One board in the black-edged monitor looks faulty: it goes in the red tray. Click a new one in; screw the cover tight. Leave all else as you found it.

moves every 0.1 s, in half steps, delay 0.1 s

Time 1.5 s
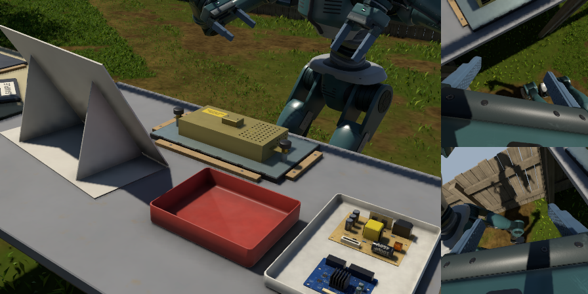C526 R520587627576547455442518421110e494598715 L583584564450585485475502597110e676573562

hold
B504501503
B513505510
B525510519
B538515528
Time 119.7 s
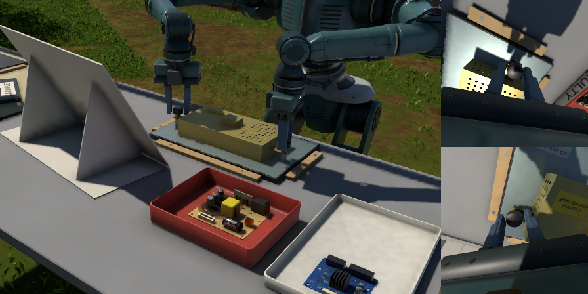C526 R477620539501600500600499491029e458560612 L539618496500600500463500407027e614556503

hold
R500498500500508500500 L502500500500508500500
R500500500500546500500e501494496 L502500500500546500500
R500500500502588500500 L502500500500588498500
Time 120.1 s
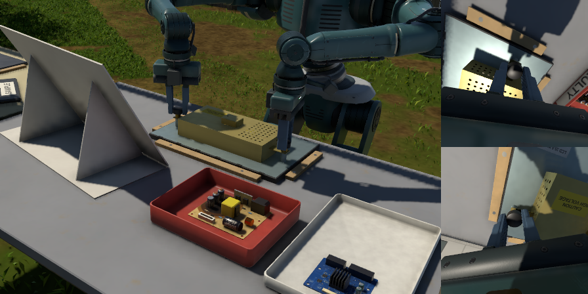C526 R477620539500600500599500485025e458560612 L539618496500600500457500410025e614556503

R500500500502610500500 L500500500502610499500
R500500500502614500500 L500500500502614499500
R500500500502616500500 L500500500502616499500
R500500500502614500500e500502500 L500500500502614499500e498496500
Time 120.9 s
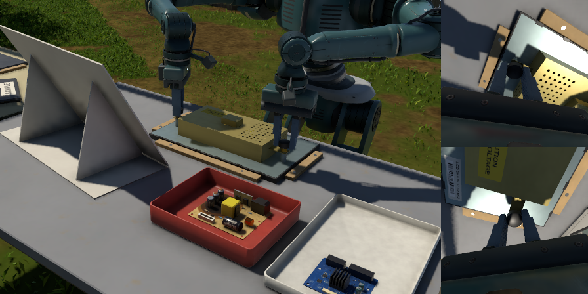C526 R477620539500600499479499402025e458560612 L540618496499600500412499548025e615556503

R500500500502614499500 L498500500500614498500
R500500500502614499500 L498500500500614498500
R500500500502616499500 L498500500500616498500
R500500500502616499500 L498500501500616498500e496496499
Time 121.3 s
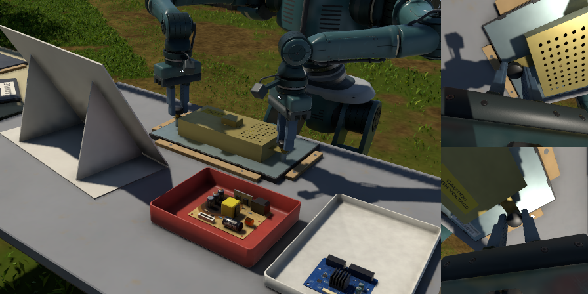C526 R477620539499600499413499450025e458559612 L540618496499600500477500597025e615557503

R500500500502614499500 L498500501500614498500
R500500500500612498500 L498500501500612498500
R500500500500614498500 L498500501502614499500
R500500500500614498500 L498500501502614499500
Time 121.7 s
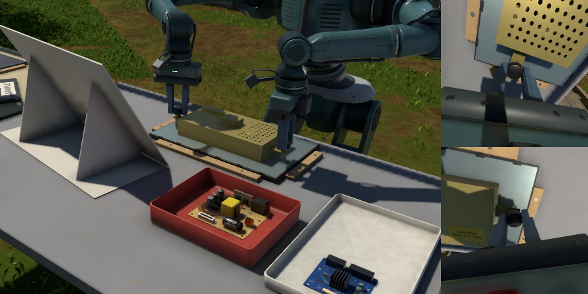C526 R477620539499600500405499531025e458559612 L540618496500600500556501583025e615556503

R500500500500614498500 L498500501502616499500
R500498500500614498500 L498500501502616499500
R500498500499616498500 L500500502502616499500
R500500500499616498500 L500500502503614497500
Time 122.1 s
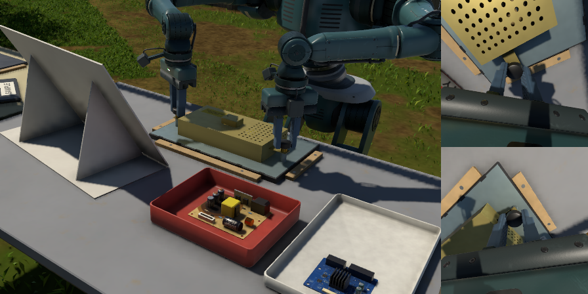C526 R477620539499600500459499591025e459560612 L540618496499600500599501513025e615557503

R500498500499616498500 L500500502501614496500e492494500
R500498500499614498500 L500500502501616496500
R500498500499614498500 L500500502500616498500
R500498500500606500500 L500500502500606498500
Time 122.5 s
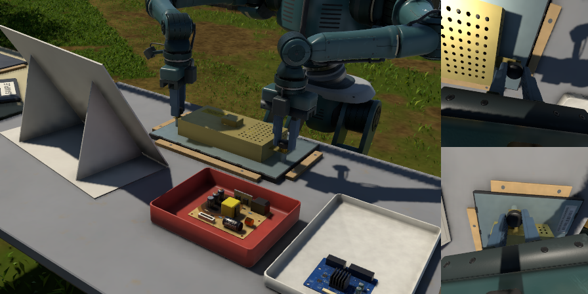C526 R477620539500600501540500591025e459561612 L539618496499600500576501435025e615557503

R500498500500568500500 L500500502500568498500
R500498500500526500500
hold
hold
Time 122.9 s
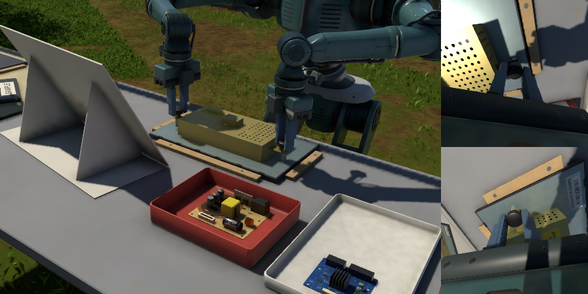C526 R477620539500600500573500568025e459562612 L539618496499600500544501410025e615557503

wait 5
R500496500500500500510 L501500502499500498510
hold
L500500500
R500502500
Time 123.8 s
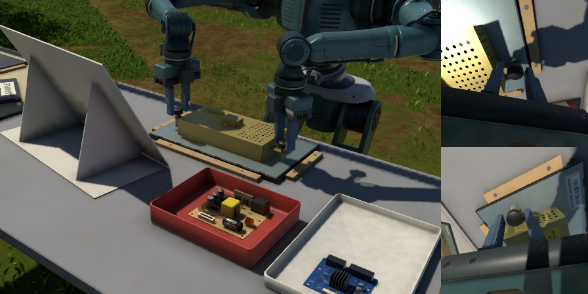C526 R477619539500600500573500568035e459561612 L540618496500600500544500410035e615557503

R500502500500476500500 L500500498500474500500
R500502500500430500500 L500500500500430500500
R500500500500398500500 L500500500500398500500
R500500500498386500500e498490500 L500500500500386502500e499494498
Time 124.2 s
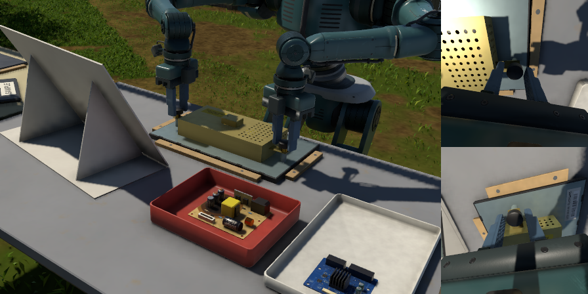C526 R477620539500600500548500588035e459561612 L539618496500600500571500429035e614557503

R500500500498386500500 L500500500498386501500
R498500501500386500500 L500498500498386500500
R500498500500386500500 L500498500500386500500
R500500500498386500500 L500500500500386500500
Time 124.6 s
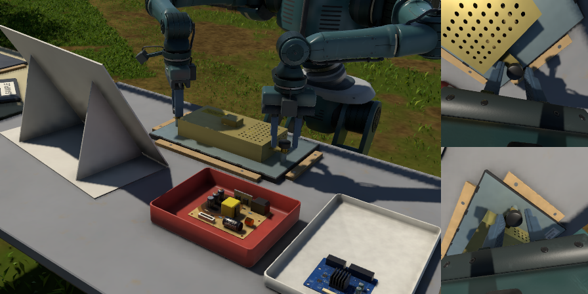C526 R477620539500600500467500594035e458560612 L539618496500600500600500505035e614556503

R500500500498386500500 L500502500500386502500
R500500500500386500500 L500500500498386501500
R500500500500386502500 L500500500498386500500
R500500500498384500500 L500500500500384500500
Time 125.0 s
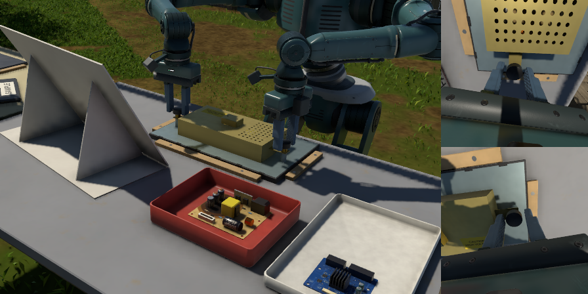C526 R477619539500600500408500539035e458560612 L540618496500600500563500577035e615557503

R500500500498386500500e500494500 L500500500500386500500e500496498
R500500500500386500500 L500500500498386500500
R500500500500384500500 L500502500498386500500
R500502500500386500500 L502502500500386500500
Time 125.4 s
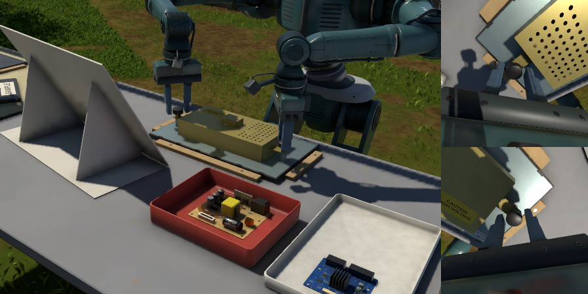C526 R477619539500600500409500458035e458560612 L539618496500600500485500599035e614556503

R500500500498386500500 L500498500500384502500e502496499
R500500500498384500500 L500500500498384501500
R500500500498386500500 L500500500498386500500
R500500500500386500500 L500500500500386500500
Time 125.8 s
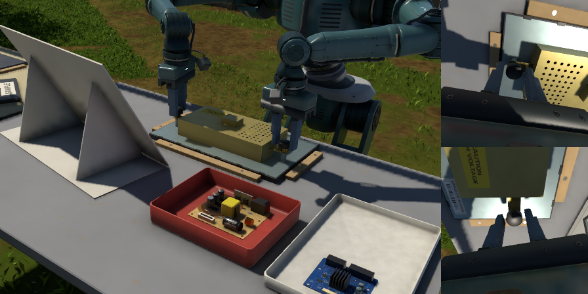C526 R477620539500600500471500404035e458560612 L540618496500600500416500555035e615556503

R500500500500386500500 L500500500500386500500
R500500500500384500500e500502498 L500500500498386500500e498492500
R500500500498384500500e500496498 L500500500498384500500
R500500500498386500500 L500498500498384500500
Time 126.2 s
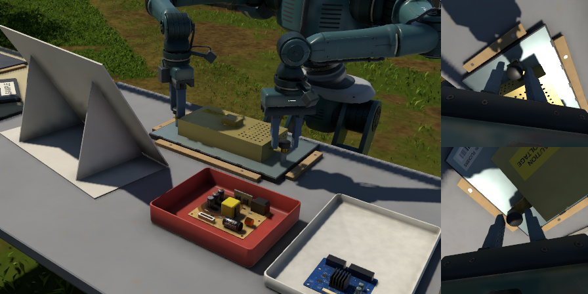C526 R477620539500600500552500414035e458560612 L540618496500600500403500475035e614556503

R500500500498386501500 L500500500500386502500
R500502500500386502500 L500502500500388502500
R500500500500410500500 L500500500500410500500
R500498500500456500500 L500500500500456498500
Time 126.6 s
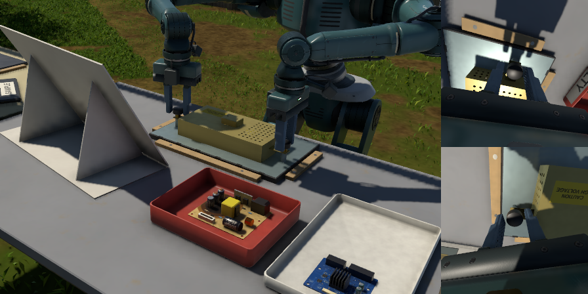C526 R477620539500600500598500480035e458559612 L540618496500600500452500412035e615555503

L500500500500488500500
R500500500
hold
hold
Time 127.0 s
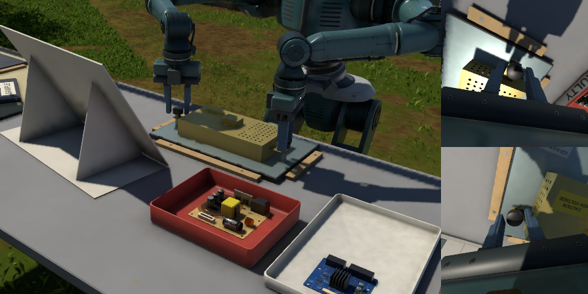C526 R477620539500600500600500490035e458559612 L540618496500600500463500407035e614555503

hold
R500502500
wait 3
R500500500500500500465 L500500500500500500465
hold
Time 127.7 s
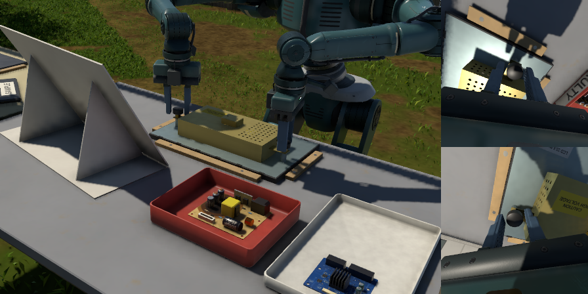C526 R477620539500600500600500490035e458559612 L540618496500600500462500407035e614555503

hold
hold
hold
hold
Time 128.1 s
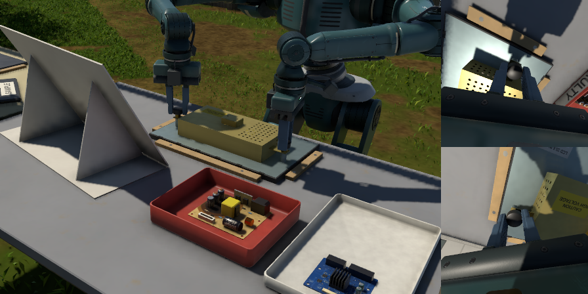C526 R477620539500600500600500490025e458559612 L540618496500600500462500407025e615555503

R500500500500524500500 L500500502500524500500
R500500500500568500500 L500500502500568498500
R500500500502602500500 L500500502500602498500
R500500500502614500500 L500500502502614499500
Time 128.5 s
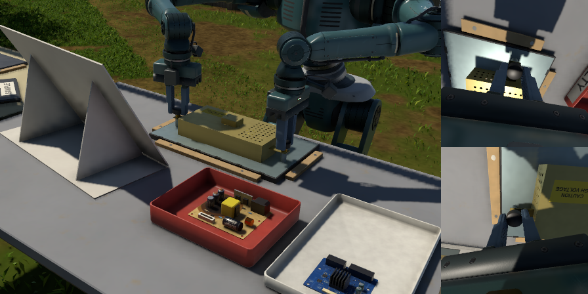C526 R477620539500600500591500460025e458560612 L540618496500600500435500424025e614555503

R500500500502616500500 L500500500502616499500
R500500500502614500500 L500500500502614499500
R500500500502614499500 L500500500502614499500
R500500500502612499500 L500500500502614499500
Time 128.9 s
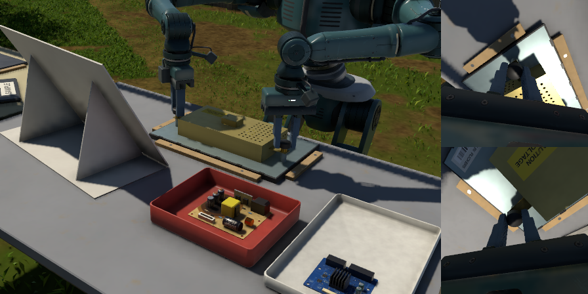C526 R477620539500600499531500405025e458561612 L540618496499600499400499498025e615556503

R500500500502614499500 L500500500500614498500
R500500500502616499500 L500500500500614498500e494492499
R500500500502616499500 L500500500501614496500
R500500500502616499500 L500500502501616496500
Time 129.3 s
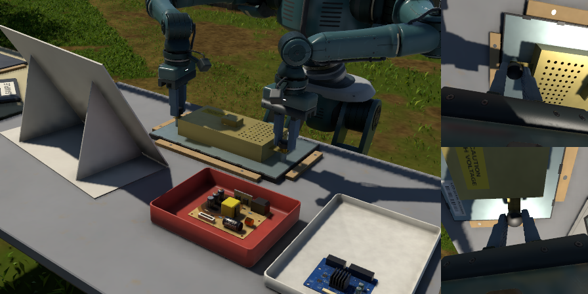C526 R477620539500600499450499413025e458561612 L540618496499600500431499572025e615556503

R500500500500614498500 L500500502500616498500
R500500500500614498500e501498496 L500500502500616498500
R500500500500614498500 L500500502500614498500
R500500500500616498500 L500500502500614498500
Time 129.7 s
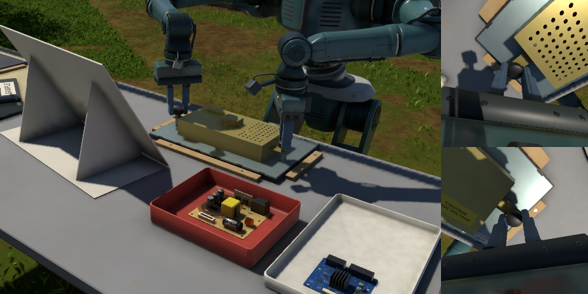C526 R477620539499600500402499478025e459562612 L540618496499600500507500600025e615556503

R500500500500616498500 L500500502500616498500
R500500500500616498500 L500500502500616498500
R500500500500614498500 L500500502500614498500
R500500500500612498500 L500500502500614498500
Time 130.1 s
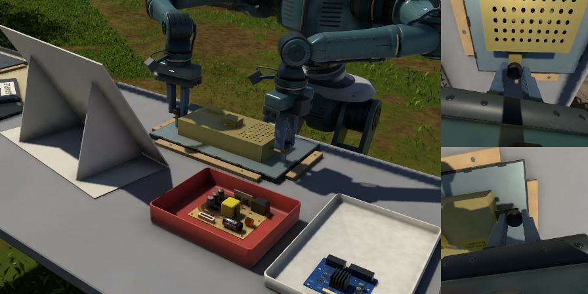C526 R477620539499600500419499559025e459562612 L540618496499600500579501561025e615556503

R500500500499612498500 L500500502500614498500
R500500500499614498500 L500500502500614498500
R498500500499616498500e500502500 L500500502501614496500e494496499
R498500500499616498500 L500500502501616496500
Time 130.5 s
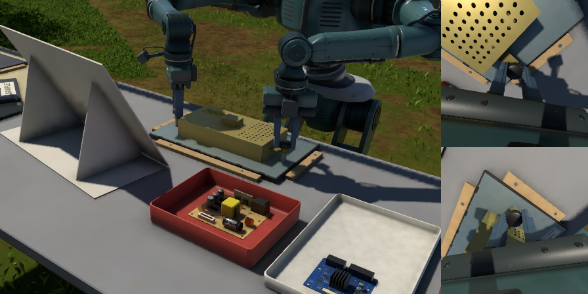C526 R477620539499600501489499599025e459564612 L540618496499600500598501483025e615557503

R498500500499616498500 L500500502500616498500
R498500500500616500500 L500500502500616498500
R498500500500594500500 L500500500500594498500
R498500500500550500500 L500500500500550498500
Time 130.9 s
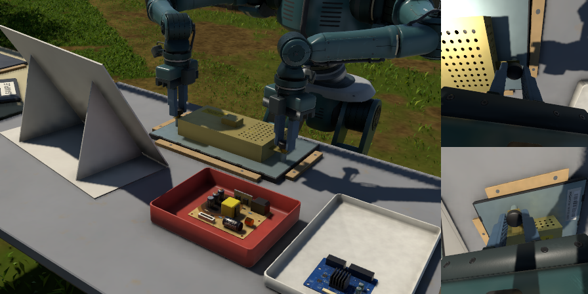C526 R477620539500600500564500577026e459564612 L540618496500600500556500417025e615556503

L500500500500518500500
R500500498500504500500
hold
hold
R500500498500528500500
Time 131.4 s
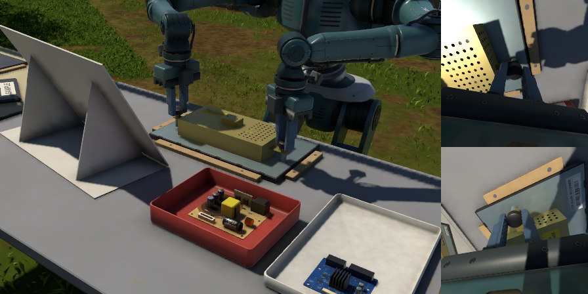C526 R477620540500600500573500568025e459565612 L540618496500600500546500411025e615557503

R500500500500548500500
R500500500500536500500
R500500500500516500500
hold
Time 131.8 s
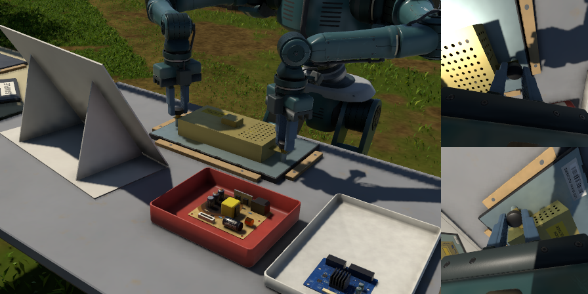C526 R477620540500600500585500552025e459565613 L540618496500600500546500411025e615556503

hold
R500500500500504500513 L500500500500502498513
hold
L500500500500502500500
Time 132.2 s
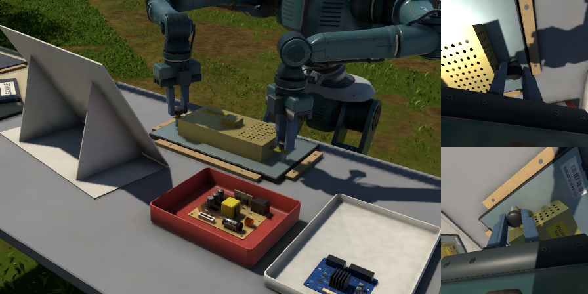C526 R477620540500600500586500551025e459565613 L540618496500600500545500411030e615556503

hold
R500498500 L500496500
R500482500502498500500 L500480500500498500500
R500460502502494500504 L500462500500494498504
